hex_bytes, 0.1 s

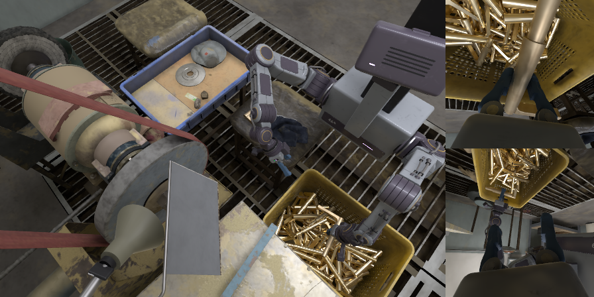R 196 938 414, 58 75 -31, 15 27 95, 66. L 402 1185 206, -7 98 19, -85 -16 50, 19. Base. Camera 1545, -4 89 46, 100 5 0

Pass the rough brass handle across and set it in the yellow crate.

8008008008008008001548147E492285181A885FE7800800800
